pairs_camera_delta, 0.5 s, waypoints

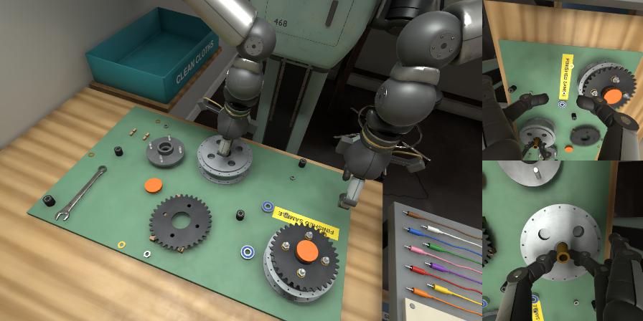R -38 -35 735, -19 53 82, 34 -75 56, 13, tips 0 -16 144, 23 78 145, 0 15 146, -23 78 145. L 218 61 580, -10 64 76, -33 70 -63, 40, tips 0 30 129, 23 -103 129, 0 -28 130, -23 -103 129. Base. Camera 626, 10 -64 -76

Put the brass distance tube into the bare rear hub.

R: position x=+3 y=-3 z=-3 rotation rx=+3.2 ry=-4.1 rz=+3.8 grip=-13 thumb thumb_x=+0 thumb_y=+17 thumb_z=-7 index index_x=+0 index_y=+1 index_z=-1 middle middle_x=+0 middle_y=-27 middle_z=-14 ring ring_x=+0 ring_y=+0 ring_z=+0 | L: position x=+1 y=+0 z=+0 grip=+1 thumb thumb_x=+0 thumb_y=-1 thumb_z=+0 index index_x=+0 index_y=+0 index_z=+0 middle middle_x=+0 middle_y=+0 middle_z=+0 ring ring_x=+0 ring_y=+0 ring_z=+0 | base forward=+0 left=+0 turn_left=+0.0
